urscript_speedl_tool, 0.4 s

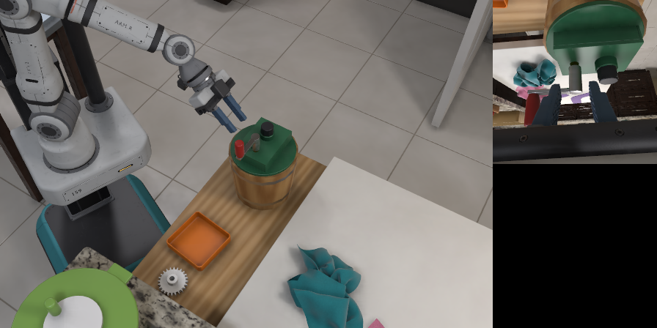R -46 1025 900, 58 72 -38, 54 1 84, 34. Camera 1306, -2 80 60, 100 2 0

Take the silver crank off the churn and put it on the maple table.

speedl(in_tool([-0.003, 0.002, 0.121, 0.01, 0.01, 0.00]), a=5)
rq_move(176)
